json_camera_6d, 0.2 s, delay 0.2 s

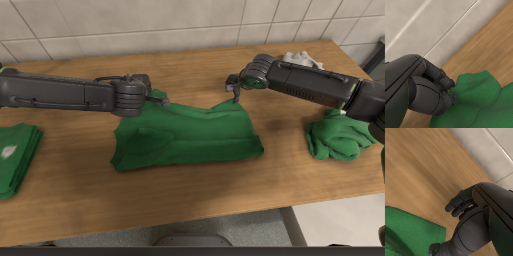R 144 -120 677, 0 57 82, -23 -80 56, 51, tips 13 8 104, 18 72 105, 3 72 105, -10 73 102, -23 73 92. L -142 -104 584, -5 30 95, 9 95 -29, 0, tips 12 -39 102, 19 -49 106, 4 -48 105, -10 -41 102, -24 -43 92. Base. Head 0 55. Camera 1334, 0 -57 -82
{"right": {"position": [0.144, -0.120, 0.677], "rotation": [-0.973, 0.189, -0.129, -0.229, -0.798, 0.558], "gripper": 0.051, "thumb": [0.013, 0.008, 0.104], "index": [0.018, 0.072, 0.105], "middle": [0.003, 0.072, 0.105], "ring": [-0.010, 0.073, 0.102], "little": [-0.023, 0.073, 0.092]}, "left": {"position": [-0.142, -0.104, 0.584], "rotation": [0.995, -0.072, 0.074, 0.091, 0.952, -0.292], "gripper": 0.000, "thumb": [0.012, -0.039, 0.102], "index": [0.019, -0.049, 0.106], "middle": [0.004, -0.048, 0.105], "ring": [-0.010, -0.041, 0.102], "little": [-0.024, -0.043, 0.092]}, "base": [0.000, 0.000, 0.000], "head": [-0.001, 0.960]}

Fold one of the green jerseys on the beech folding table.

{"right": {"position": [0.150, -0.111, 0.685], "rotation": [-0.904, 0.350, -0.245, -0.427, -0.733, 0.529], "gripper": 0.045, "thumb": [0.013, 0.014, 0.104], "index": [0.018, 0.068, 0.105], "middle": [0.003, 0.069, 0.105], "ring": [-0.010, 0.070, 0.102], "little": [-0.023, 0.072, 0.092]}, "left": {"position": [-0.142, -0.104, 0.584], "rotation": [0.995, -0.072, 0.074, 0.091, 0.952, -0.292], "gripper": 0.000, "thumb": [0.017, -0.063, 0.089], "index": [0.016, -0.029, 0.097], "middle": [0.004, -0.039, 0.102], "ring": [-0.010, -0.041, 0.102], "little": [-0.023, -0.043, 0.092]}, "base": [0.000, 0.000, 0.000], "head": [-0.001, 0.961]}
